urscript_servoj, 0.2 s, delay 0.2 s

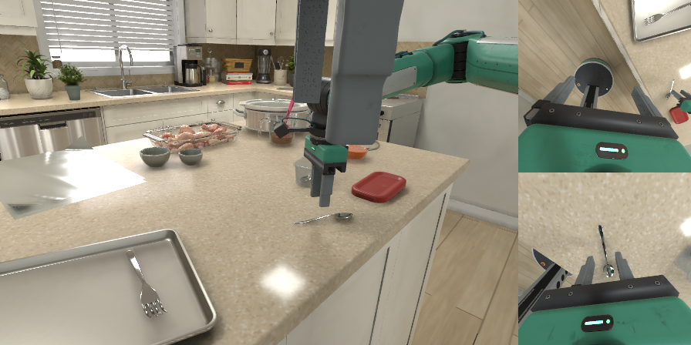R joints 55 96 -67 123 87 -78 17, 387 -500 62, 0 0 -100, 19 -98 0, 40. L joints 111 9 -84 91 -69 99 -95, 496 -71 325, 0 0 -100, 0 -100 0, 110. Torso joints 681. Camera 540 127 351, -3 -93 -35, -100 2 3
servoj([0.9662, 1.6790, -1.1700, 2.1443, 1.5127, -1.3659, 0.2947]) # right
rq_move(162) # right
servoj([1.9367, 0.1567, -1.4607, 1.5895, -1.2029, 1.7228, -1.6603]) # left
rq_move(0) # left
set_torso([0.681])

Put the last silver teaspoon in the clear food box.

servoj([0.9064, 1.6529, -1.2215, 2.1239, 1.4447, -1.2746, 0.3100]) # right
servoj([1.9369, 0.1571, -1.4605, 1.5905, -1.2027, 1.7227, -1.6597]) # left
